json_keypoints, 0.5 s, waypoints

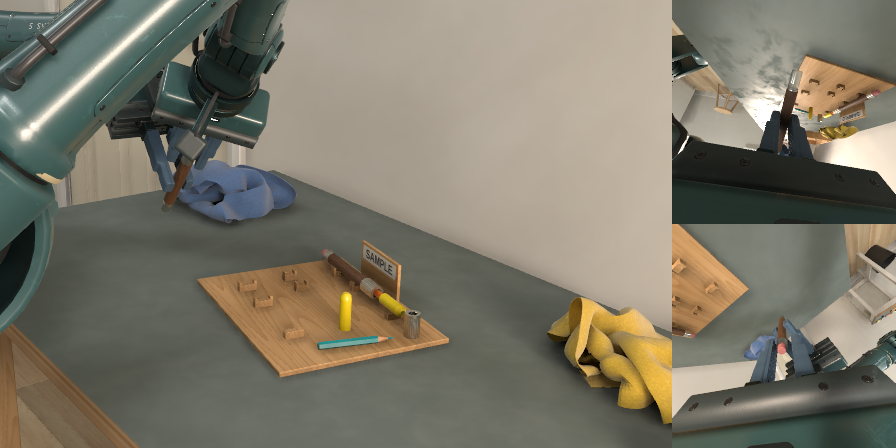R 379 136 956, 0 71 -71, -90 31 31, 21. L 382 180 915, 0 -70 -71, 100 -1 0, 13. Base. Camera 3 -805 1226, 49 81 -33, 86 -51 3
{"right": {"points": [379.2, 51.0, 1041.1, 398.1, 129.4, 949.8, 360.9, 142.2, 962.5]}, "left": {"points": [381.8, 264.5, 1000.1, 397.9, 180.0, 914.9, 365.1, 180.2, 914.8]}, "base": [0.0, 0.0, 0.000]}

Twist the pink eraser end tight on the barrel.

{"right": {"points": [377.5, 50.3, 1040.2, 392.5, 145.2, 965.5, 362.3, 125.3, 945.5]}, "left": {"points": [382.1, 264.3, 1000.7, 392.0, 179.8, 915.4, 371.7, 180.0, 915.3]}, "base": [-0.2, -0.2, 0.000]}
